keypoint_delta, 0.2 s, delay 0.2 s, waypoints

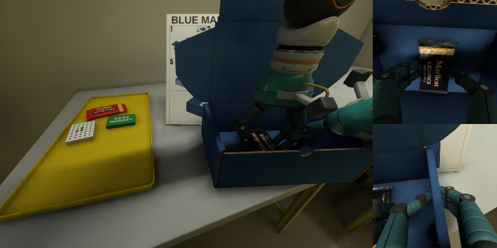R 288 199 260, 8 76 65, 100 -6 -6, 3, tips 0 -12 143, 12 8 145, -12 9 146. L 163 197 231, 1 100 0, -100 1 -4, 59, tips 0 39 145, 12 -37 146, -12 -38 146. Base. Head 7 33. Camera 1046, 0 55 84, 100 0 0

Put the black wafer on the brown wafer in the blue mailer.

R500500500503499500494500500t500517492i500485492m500483491 L500501500488500499511500500t500507500i500493500m500493500 B500500500
